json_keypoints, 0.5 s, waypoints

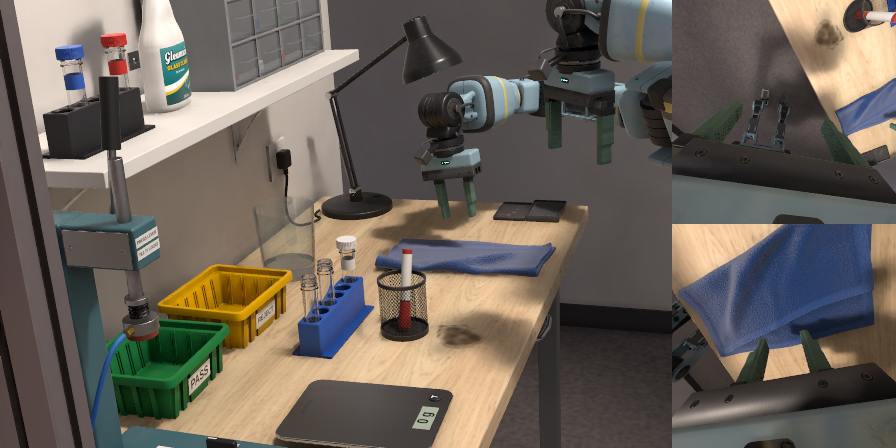R 384 -487 84, -6 15 -99, 62 -77 -15, 45. L 431 -30 315, 0 0 -100, 0 -100 0, 110. Camera 1311 1152 702, -35 -88 -32, -91 40 -8
{"right": {"points": [390.4, -505.1, 202.9, 363.6, -462.2, 89.3, 403.9, -512.4, 79.5]}, "left": {"points": [431.1, -30.0, 435.4, 431.1, -95.0, 315.4, 431.0, 35.0, 315.4]}}

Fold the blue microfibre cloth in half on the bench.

{"right": {"points": [472.0, -554.2, 194.4, 467.3, -520.9, 74.7, 475.3, -585.5, 74.1]}, "left": {"points": [431.1, -30.0, 435.3, 431.2, -95.0, 315.4, 431.0, 35.0, 315.3]}}
